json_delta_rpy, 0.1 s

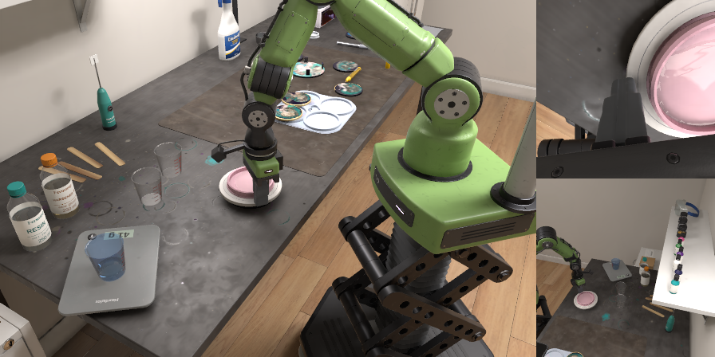R 375 -94 39, 0 0 -100, 11 -99 0, 0. Camera 561 700 691, -20 -78 -59, -97 25 -1

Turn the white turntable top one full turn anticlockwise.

{"arm": {"position": {"x": -2.1, "y": -0.4, "z": -1.0}}}
